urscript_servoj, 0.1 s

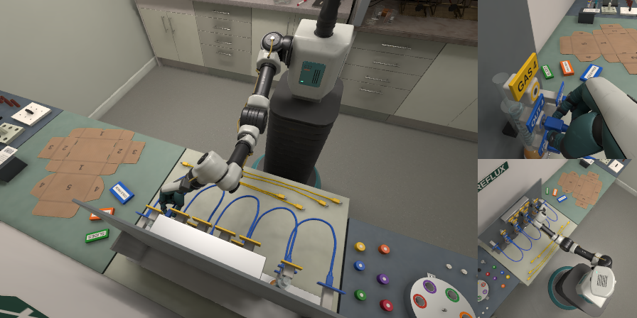R joints 67 -5 40 -44 -74 109, 761 -291 1023, 62 -1 -79, -2 -100 0, 4, tips 12 35 124, 15 64 126, 7 45 63, -10 43 56, -22 42 51. Torso joints 313. Base. Camera 904 30 1679, -52 -24 -82, -37 93 -4
servoj([1.1768, -0.0788, 0.6992, -0.7670, -1.2921, 1.8957])
rq_move(243)
set_thumb([0.012, 0.035, 0.124])
set_index([0.015, 0.064, 0.126])
set_middle([0.007, 0.045, 0.063])
set_ring([-0.010, 0.043, 0.056])
set_little([-0.022, 0.042, 0.051])
set_torso([0.313])
set_base([0.000, 0.000, 0.0000])

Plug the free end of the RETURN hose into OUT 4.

servoj([1.0758, -0.0625, 0.9071, -0.6914, -1.2839, 1.7512])
rq_move(223)
set_thumb([0.014, 0.027, 0.124])
set_index([0.015, 0.068, 0.126])
set_middle([0.007, 0.043, 0.066])
set_ring([-0.010, 0.041, 0.060])
set_little([-0.021, 0.040, 0.053])
set_base([0.000, 0.000, -0.0002])
